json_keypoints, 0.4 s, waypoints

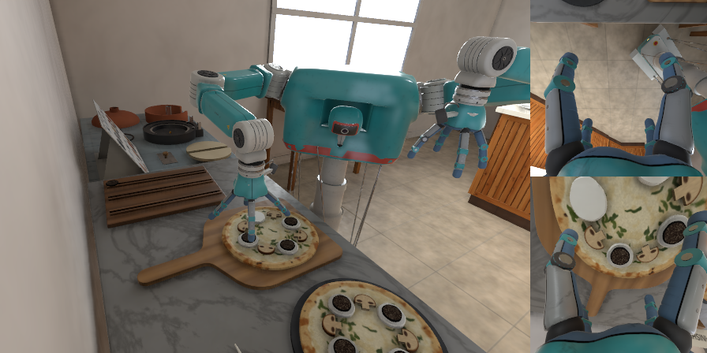R 543 -205 953, 0 0 -100, 93 36 0, 126, tips 0 -73 123, 96 0 109, 0 72 123, -90 0 114. L 435 217 1137, 0 0 -100, 0 -100 0, 126, tips 0 73 123, 73 0 123, 0 -73 123, -73 0 123. Base. Camera 1115 -53 1375, -87 -18 -46, -23 97 6
{"right": {"points": [543.1, -204.6, 1072.5, 474.7, -231.3, 952.7, 611.1, -178.8, 952.3], "thumb": [0.0, -72.8, 123.1], "index": [95.9, 0.0, 108.6], "middle": [0.0, 71.9, 123.2], "ring": [-90.2, 0.0, 113.6]}, "left": {"points": [435.5, 216.6, 1257.2, 435.3, 143.5, 1137.2, 435.3, 289.6, 1137.2], "thumb": [0.0, 72.7, 123.1], "index": [72.8, 0.0, 123.1], "middle": [0.0, -72.8, 123.1], "ring": [-72.8, 0.0, 123.1]}, "base": [0.0, 0.0, 0.000]}

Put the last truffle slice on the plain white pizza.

{"right": {"points": [527.9, -263.7, 1072.1, 470.6, -278.8, 952.4, 584.4, -249.4, 951.9], "thumb": [0.0, -55.6, 123.0], "index": [95.9, 0.0, 108.5], "middle": [0.0, 52.7, 123.1], "ring": [-96.2, 0.0, 108.7]}, "left": {"points": [435.4, 216.5, 1257.2, 435.3, 143.5, 1137.2, 435.3, 289.6, 1137.2]}, "base": [0.3, 0.0, 0.000]}
